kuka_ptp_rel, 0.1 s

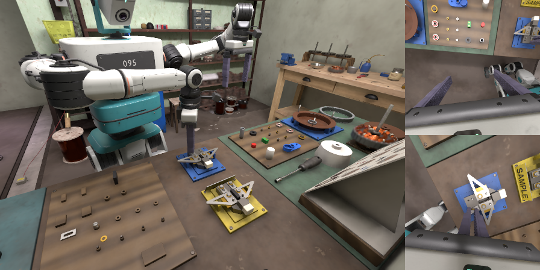R joints 94 0 -94 88 -86 86 -139, 392 76 44, 0 0 -100, 72 -69 0, 10. L joints 146 83 -113 116 -69 115 -143, 315 401 219, 0 0 -100, 0 -100 0, 128. Torso joints 334. Base. Camera 832 -282 444, -62 59 -52, 68 74 2

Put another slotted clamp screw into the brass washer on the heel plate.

R: PTP_REL {A1 -0.11, A2 -0.01, A3 -0.07, A4 -0.29, A5 -0.07, A6 -0.05, A7 -0.28}
R: GRIP(6.9)
